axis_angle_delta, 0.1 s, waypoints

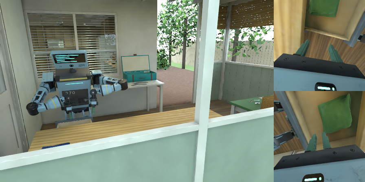R 270 -66 821, 6 5 -100, 100 0 6, 19. L 330 152 861, 18 -11 -98, -98 0 -18, 65. Base. Camera 2086 32 1547, -91 31 -26, 32 95 -2

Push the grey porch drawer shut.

right position: -2.8 1.0 -0.5; rotation: -0.14 0.99 0.00 3.8
left position: 0.7 5.1 1.0; rotation: 0.65 -0.75 0.06 0.5; gripper: 7.5
base: 0.0 0.0 0.0
